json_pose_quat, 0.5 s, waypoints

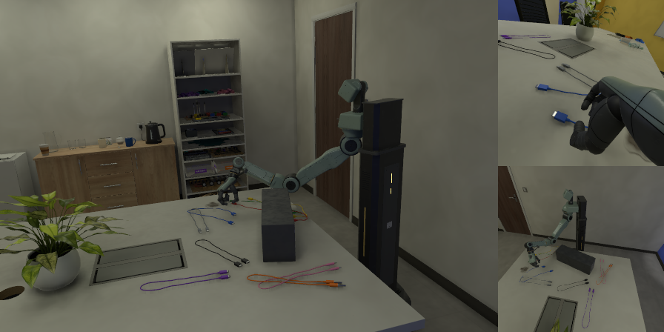R 502 554 795, -35 5 -93, 13 99 0, 15, tips 22 32 129, 23 81 130, 8 52 89, -13 48 79. Base. Camera -1241 1668 1574, 78 -57 -26, -60 -80 -5
{"arm": {"position": [0.502, 0.554, 0.795], "rotation": [0.181, -0.062, -0.981, -0.013], "gripper": 0.015, "thumb": [0.022, 0.032, 0.129], "index": [0.023, 0.081, 0.130], "middle": [0.008, 0.052, 0.089], "ring": [-0.013, 0.048, 0.079]}, "base": [0.000, 0.000, 0.000]}

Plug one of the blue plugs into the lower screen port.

{"arm": {"position": [0.464, 0.562, 0.769], "rotation": [0.180, 0.062, -0.982, 0.009], "gripper": 0.020, "thumb": [0.022, 0.029, 0.129], "index": [0.022, 0.084, 0.130], "ring": [-0.013, 0.048, 0.080]}}
